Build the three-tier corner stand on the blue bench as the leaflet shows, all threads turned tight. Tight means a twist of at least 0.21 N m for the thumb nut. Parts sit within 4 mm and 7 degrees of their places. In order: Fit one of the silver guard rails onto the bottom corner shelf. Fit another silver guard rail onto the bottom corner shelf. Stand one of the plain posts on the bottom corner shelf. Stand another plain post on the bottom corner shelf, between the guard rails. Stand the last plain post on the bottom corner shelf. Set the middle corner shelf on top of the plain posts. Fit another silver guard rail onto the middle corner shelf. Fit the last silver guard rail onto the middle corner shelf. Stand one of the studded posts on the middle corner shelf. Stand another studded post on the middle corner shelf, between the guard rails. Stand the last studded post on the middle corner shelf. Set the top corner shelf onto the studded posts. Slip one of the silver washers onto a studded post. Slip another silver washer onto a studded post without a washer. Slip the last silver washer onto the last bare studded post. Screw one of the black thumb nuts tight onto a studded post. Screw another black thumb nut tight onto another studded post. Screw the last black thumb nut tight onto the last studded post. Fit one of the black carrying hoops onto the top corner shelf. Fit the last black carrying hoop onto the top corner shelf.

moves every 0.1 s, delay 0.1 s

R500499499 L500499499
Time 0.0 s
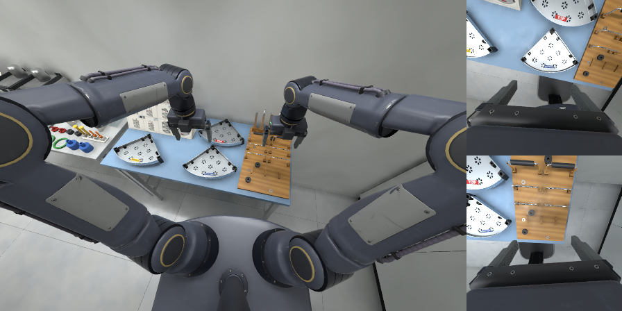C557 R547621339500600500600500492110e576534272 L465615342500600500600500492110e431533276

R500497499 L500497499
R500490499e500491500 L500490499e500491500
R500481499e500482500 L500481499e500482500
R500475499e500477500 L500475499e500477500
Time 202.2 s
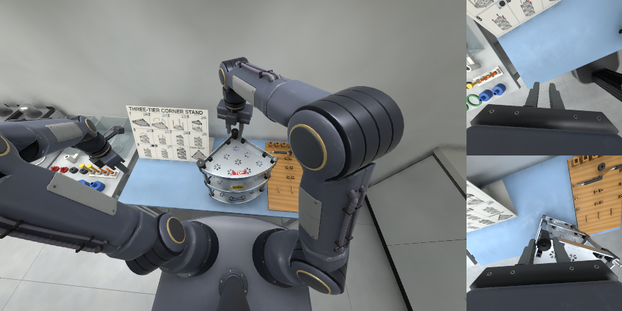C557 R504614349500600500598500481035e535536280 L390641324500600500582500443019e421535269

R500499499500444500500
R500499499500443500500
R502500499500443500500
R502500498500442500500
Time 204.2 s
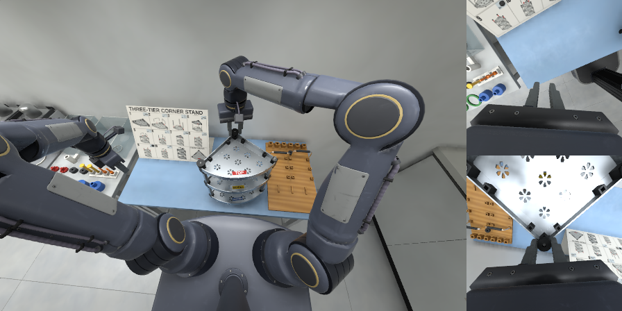C557 R504614349500600499402500481026e557541294 L390641324500600500582500443019e421535269

hold
R501499498501504500500
R501499498501524500500e493496494
R501499499500545500500
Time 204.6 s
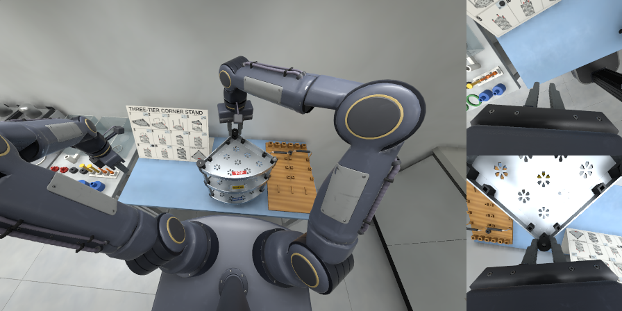C557 R504614349500600500401500487026e557541293 L390641324500600500582500443019e421535269

R501499499500556500500
R501499499500558500500
R501499499500558500500
R501499499500557500500
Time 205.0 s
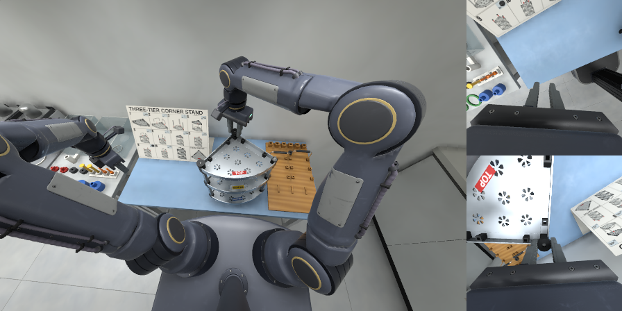C557 R504614349500600500422500562026e553539290 L390641324500600500582500443019e421535269

R501499499500558500500
R501499498500558500500e485497492
R501499498500557500500
R501499498500558500500
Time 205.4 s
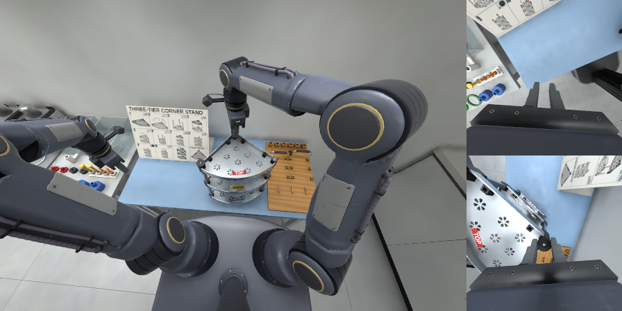C557 R504614349500600500495500600026e548537287 L390641324500600500582500443019e421535269

R501499499499558500500
R501499499499558500500
R501499499500558500500
R501499498500559500500
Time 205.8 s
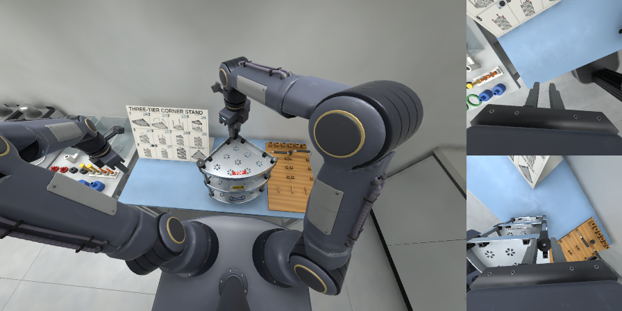C557 R504614349500600500571500570026e543536284 L390641324500600500582500443019e421535269

R501499498500558500500e483499492
R501499499500558500500
R501499499500558500500
R501499499500559501500
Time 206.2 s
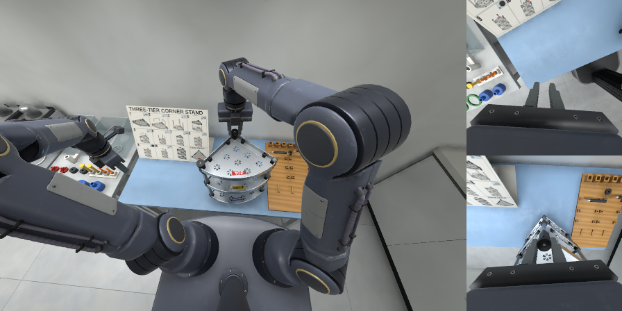C557 R504614349500600500600500493026e536536281 L390641324500600500582500443019e421535269

R501499498500557501500
R501499498500558500500e480503493
R501499499500558500500
R500499499500559500500
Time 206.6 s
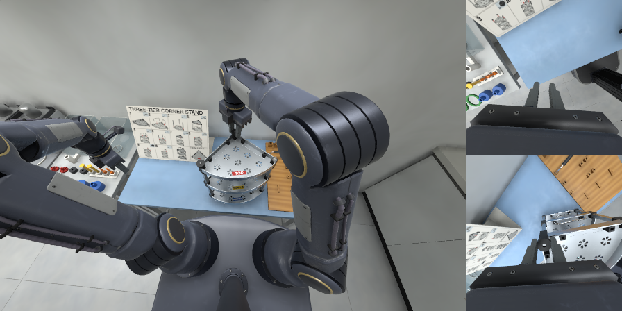C557 R504615349500600500561500421026e530537277 L390641324500600500582500443019e421535269

R501500499500558500500
R501499499500558500500
R501499499500558500500
R501499499501555500500e479508493
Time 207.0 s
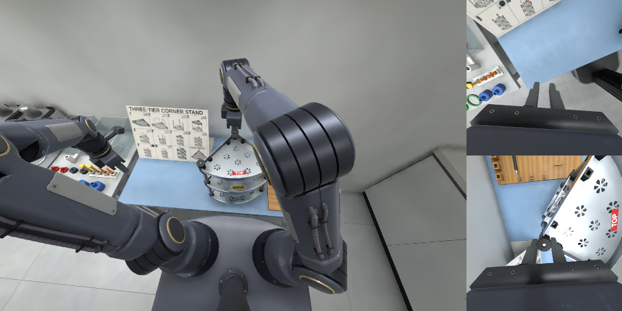C557 R504615349500600500481500402026e522539275 L390641324500600500582500443019e421535269

R501499498501534500500
R501499498500513500500
hold
hold
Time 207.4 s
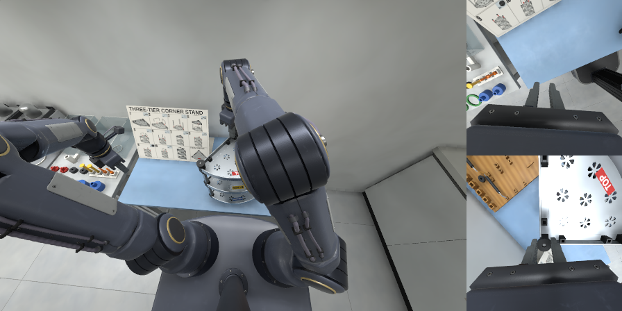C557 R504615349500600500443500418026e516541273 L391641324500600500582500443019e421535269

hold
R501499499500500500510
R501499499500500500509
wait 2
R501500499500495500500
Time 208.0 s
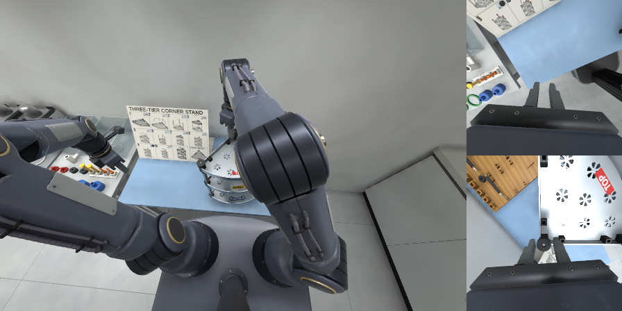C557 R504614349500600500443500418036e516541273 L390641324500600500582500443019e421535269

R501500499500475500500
R501499499500455501500
R502499499500446501500
R502499499500443500500
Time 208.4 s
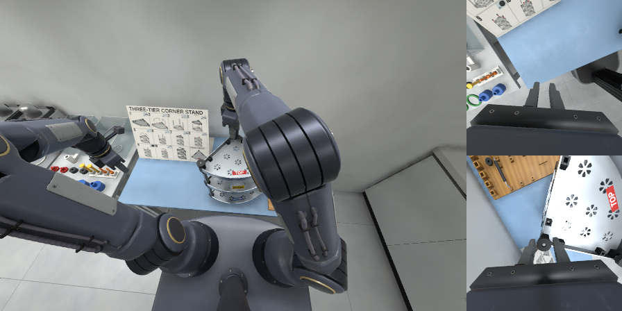C557 R504615349500600500473500404035e520539275 L391641324500600500582500443019e421535269

R501499499501442500500
R500499499500444500500e515496505
R501499498500444500500
R501499499500443500500
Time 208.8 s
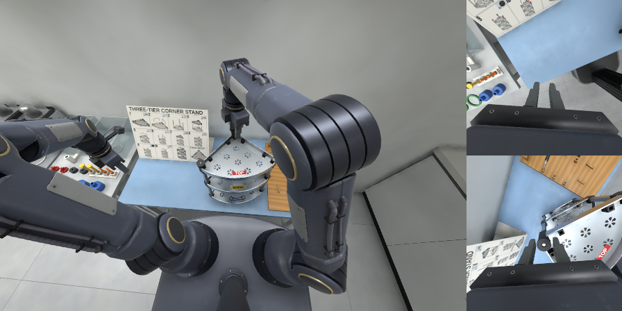C557 R504615349500600500553500416035e528537277 L390641324500600500582500443019e421535269

R501500499500443500500
R501500499500443500500
R501499498500444500500
R501499499500444500500
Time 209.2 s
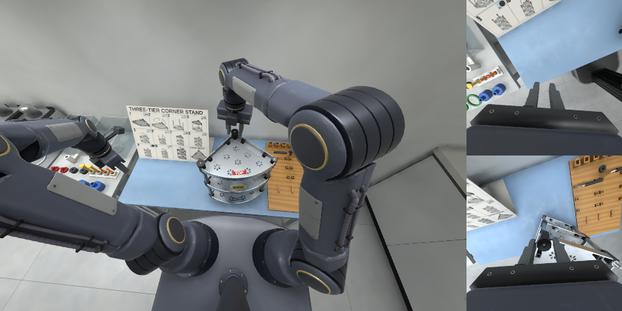C557 R504615349500600500599500483035e535536280 L390641324500600500582500443019e421535269

R501499499500442500500e512502507
R501499499500444500500
R501499498500443500500
R501499499500443500500
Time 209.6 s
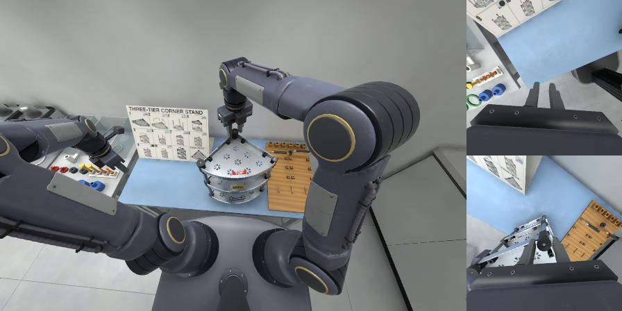C557 R504614349500600500580500561035e541536283 L390641324500600500582500443019e421535269

R501500499500443500500
R501499499500442500500
R501499499500443500500
R501499499500444500500e508502507
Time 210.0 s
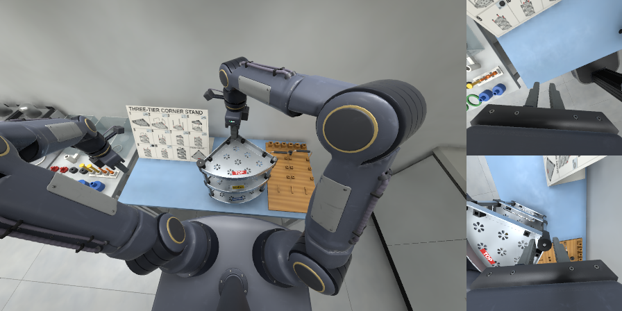C557 R504614349500600500508500600035e547537286 L390641324500600500582500443019e421535269

R501500499500443500500
R501500498500444500500
R501500498500443500500
R501499499500443500500
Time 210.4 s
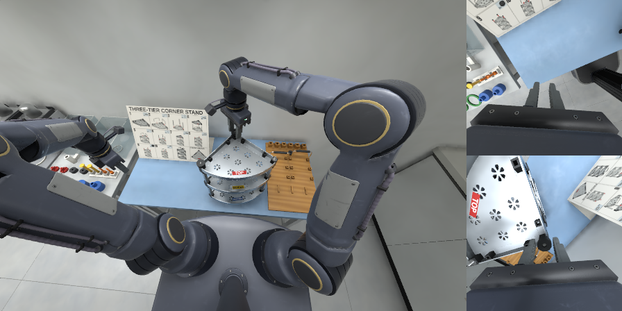C557 R504615349500600500432500574035e551538289 L390641324500600500582500443019e421535269

R501499499500444500500
R501499499500448500500
R501499499500463500500
R501499499500479500465
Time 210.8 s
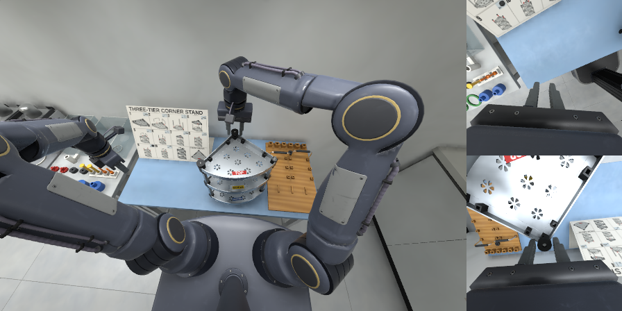C557 R504614349500600500400500501035e556540293 L390641324500600500582500443019e421535269

R500500499500491501500
R501500499
hold
hold
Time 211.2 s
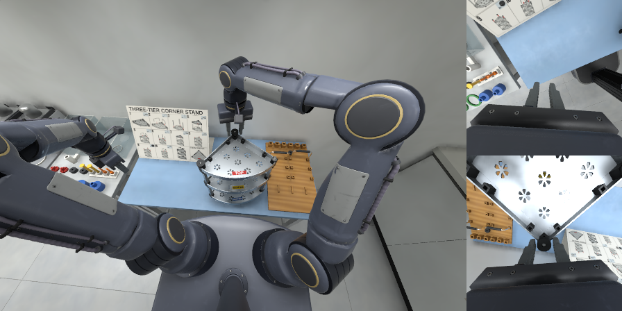C557 R504615349500600500402500482032e557541294 L390641324500600500582500443019e421535269

hold
R501499499500506500500
R501499499500526500500
R500499498500547500500e488495492
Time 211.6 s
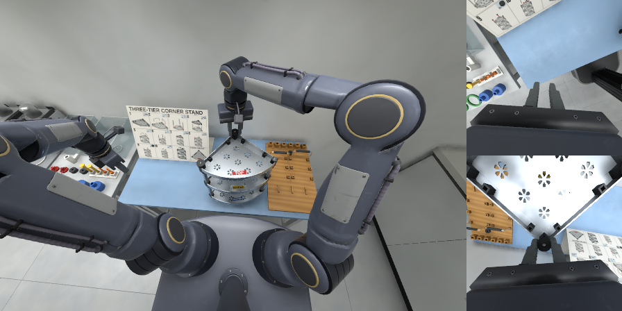C557 R504615349500600500401500485026e557541294 L390641324500600500582500443019e421535269

R500499498500558500500
R501499499500560500500
R502499499500560500500
R501499499500559500500
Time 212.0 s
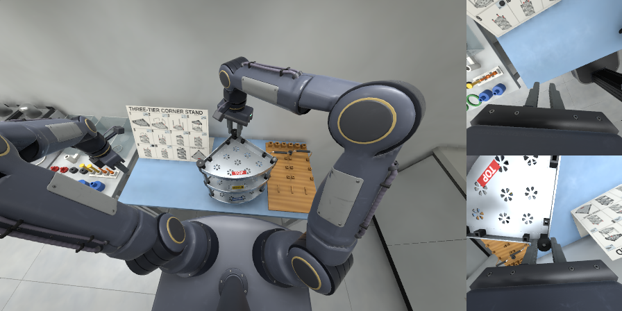C557 R504615349500600500418500557026e553539290 L390641324500600500582500443019e421535269

R501499498500560500500
R501499499500560500500
R501499499500560500500
R500499499500560500500e484498492
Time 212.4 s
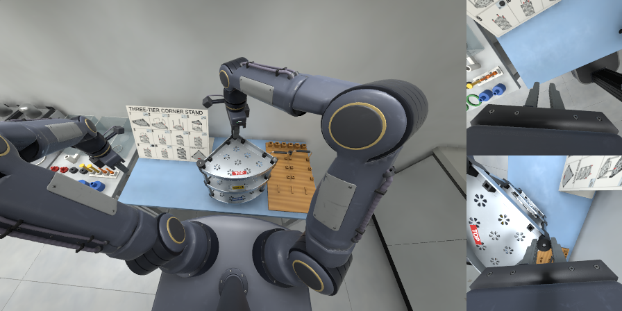C557 R504615349500600500489500599026e548537287 L390641324500600500582500443019e421535269

R501499498500560500500
R501499498500560500500
R501499499500559500500
R501499499500558500500
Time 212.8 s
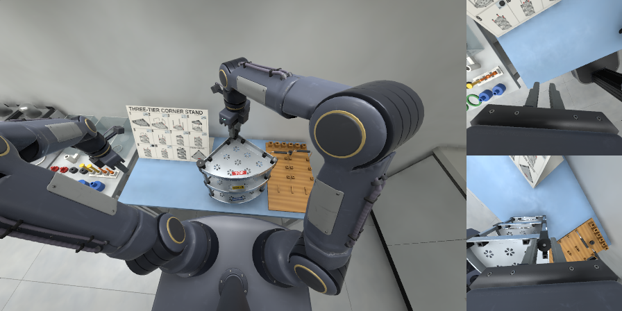C557 R504615349500600500570500571026e542536283 L390641324500600500582500443019e421535269

R501499499500559500500e483500493
R501499498500559501500
R501499498500560501500
R501499499500558500500
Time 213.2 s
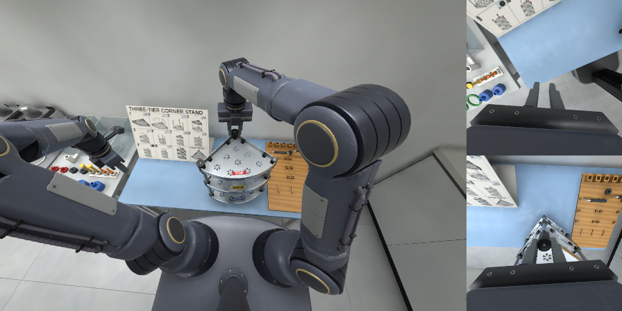C557 R504615349500600500600500493026e536536280 L390641324500600500582500443019e421535269

R501499499500559500500
R501500499500560500500e479504492
R501500499500559500500
R501499499500559500500
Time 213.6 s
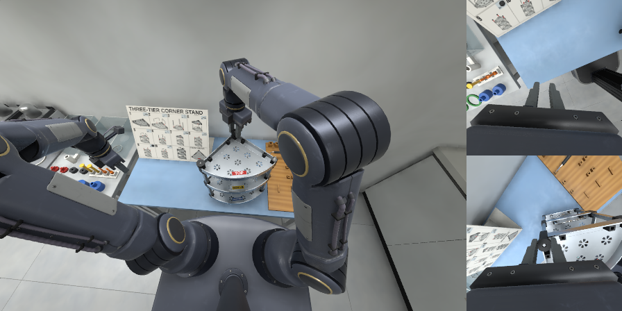C557 R504615349500600500560500420026e529537277 L390641324500600500582500443019e421535269

R501499499500558500500
R501499498500552500500
R501499498501528500500
R501499499500503500500
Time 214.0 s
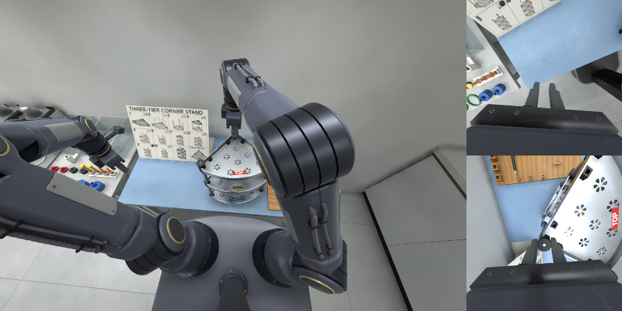C557 R504615349500600500482500402026e521539275 L390641324500600500582500443019e421535269

R501499499500495500500
hold
hold
R501499499500499500510
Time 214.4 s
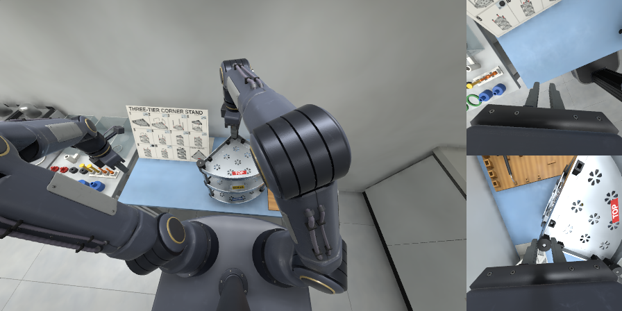C557 R504615349500600500479500402026e521539275 L390641324500600500582500443019e421535269

R501499499500500500509
hold
hold
hold
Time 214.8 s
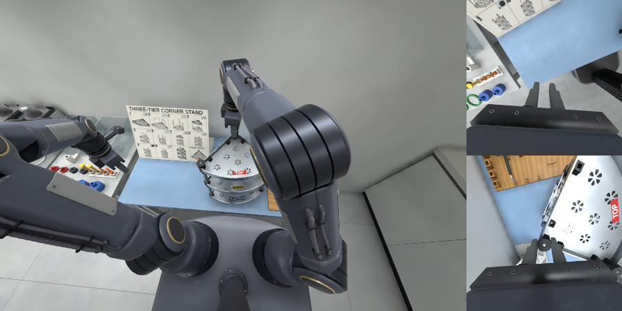C557 R504615349500600500479500402033e521539275 L390641324500600500582500443019e421535269

hold
hold
R501500499500485500500
R501500499500462500500
R501499499500448501500e515495505
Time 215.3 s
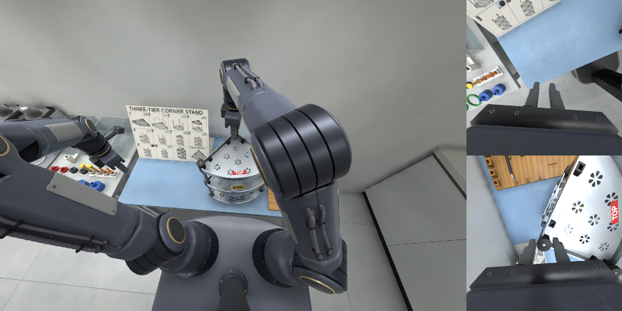C557 R504615349500600500487500401035e522539275 L391641324500600500582500443019e421535269

R501499499500444501500
R501499499500443500500
R501499499500442500500
R501499499500442500500
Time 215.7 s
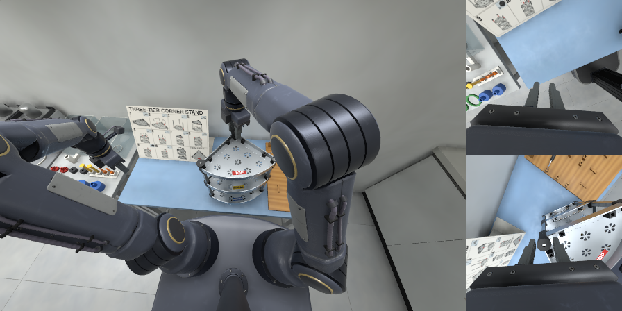C557 R504615349500600500561500421035e529537277 L390641324500600500582500443019e421535269

R501499499500442500500
R501499498500442500500
R501499498500444500500
R501500499500444500500e512501506
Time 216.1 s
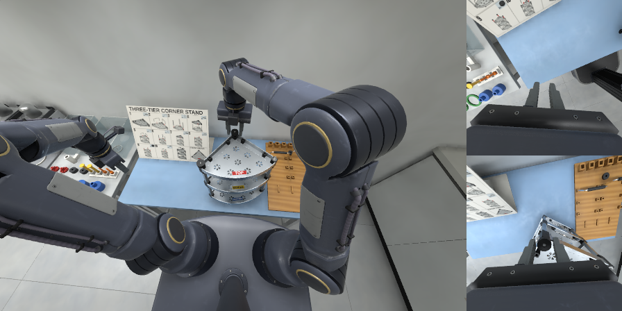C557 R504615349500600500600500494035e536536281 L390641324500600500582500443019e421535269

R501500499500442500500
R501499499500442500500
R501499499500443500500
R501499499500443500500
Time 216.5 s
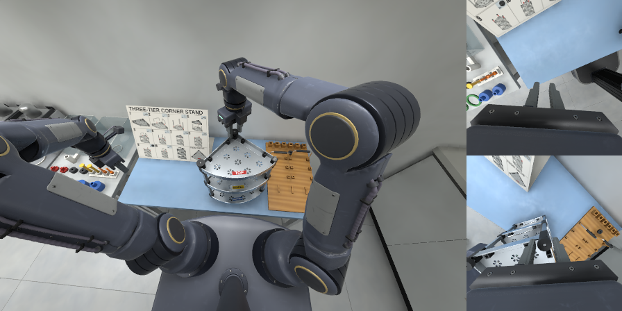C557 R504615349500600500572500570035e542536284 L390641324500600500582500443019e421535269

R501499499500443500500
R501499499500444500500
R501499499500444500500e509502507
R501499499500442500500
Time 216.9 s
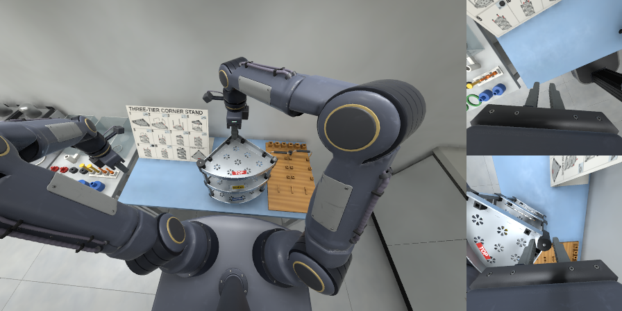C557 R504615349500600500497500600035e548537287 L390641324500600500582500443019e421535269

R501500498500442500500
R501500498500442500500
R501499499500443500500
R501499499500454500500
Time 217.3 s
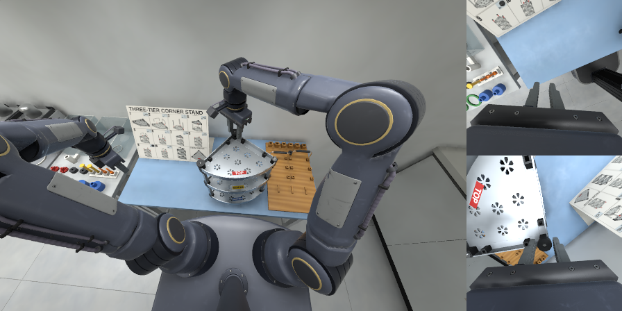C557 R504615349500600500423500564035e552539290 L390641324500600500582500443019e421535269

R501500499500471500495
R501500499500486500500
R501499499500495500495
hold
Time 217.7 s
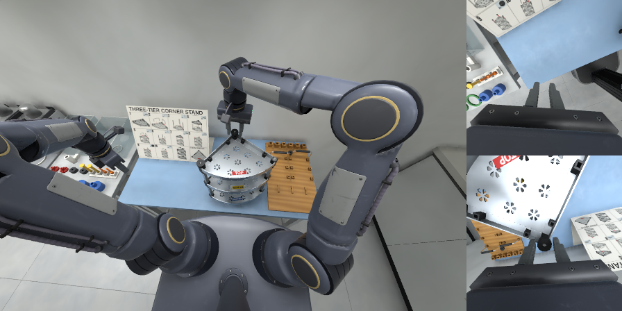C557 R504615349500600500402500521035e555540292 L390641324500600500582500443019e421535269

R501499499500500501495
hold
R500500498500500500495
hold
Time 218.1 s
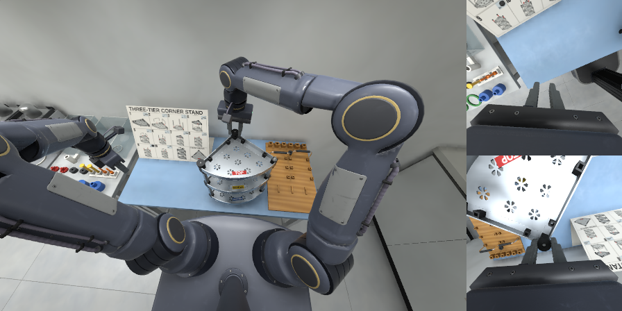C557 R504615349500600500402500520026e555540292 L390641324500600500582500443019e421535269

R501500499500500500495
R501500499500500500504
R501502499
R501502499500515500500
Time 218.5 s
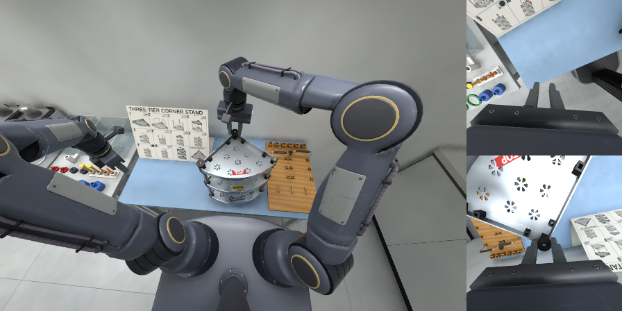C557 R504615349500600500402500520026e555540292 L390641324500600500582500443019e421535269

R501502499500538500500
R501503499500555500500e488495491
R501503499500560500500
R501503498500561500500
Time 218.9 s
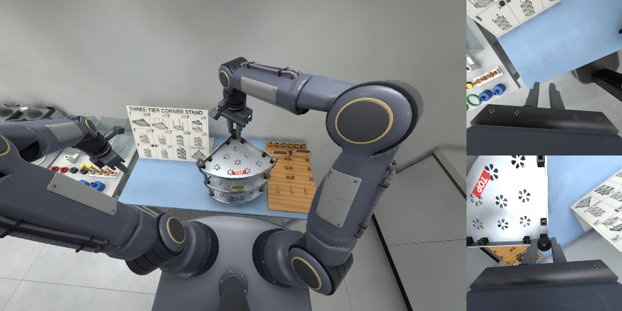C557 R504615350500600500428500569026e552539291 L390641324500600500582500443019e421535269

R502503499500560500500
R502503499500560500500
R501503499500561500500
R501503498500559500500
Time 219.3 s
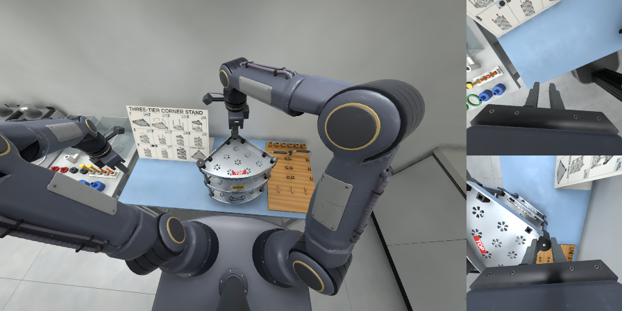C557 R504615350500600500505500600026e548537287 L390641324500600500582500443019e421535269

R501503498500561500500e483498491
R501502499500545500500
R501502499500522500500
hold
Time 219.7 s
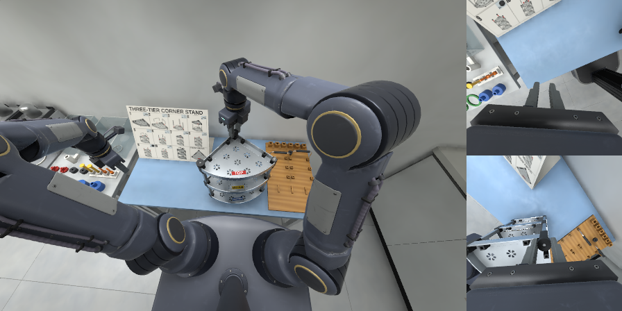C557 R504615350500600500570500572026e542536284 L390641324500600500582500443019e421535269

hold
R501502498500504500500
R501502498500522500500
R501503498500542500500
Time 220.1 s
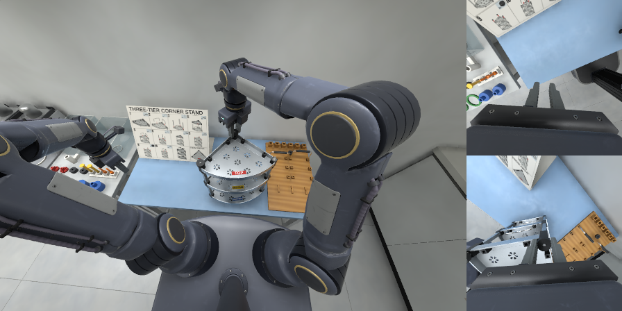C557 R504615349500600500574500567026e542536284 L390641324500600500582500443019e421535269

R501503499500553500500
R501503499500556500500
R501503499500556500500
R501503498500557500500
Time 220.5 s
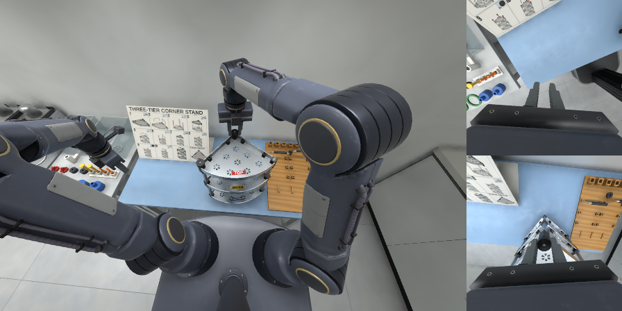C557 R504615350500600500600500499026e537536281 L390641324500600500582500443019e421535269

R502503498500555500500e481502492
R502503498500555500500
R501503499500556500500
R501503499500553500500 L501499499
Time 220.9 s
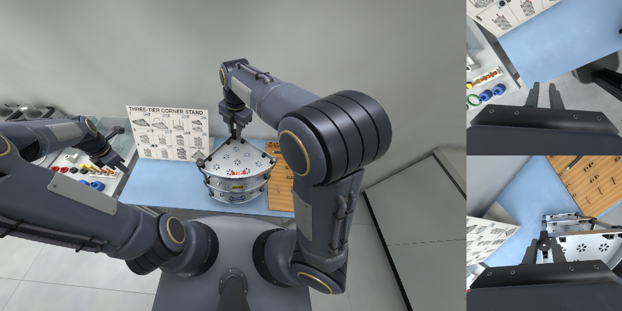C557 R504615350500600500570500428026e530537278 L390641324500600500582500443019e421535269

R501502498500535500500
R501502498500514500500
hold
hold
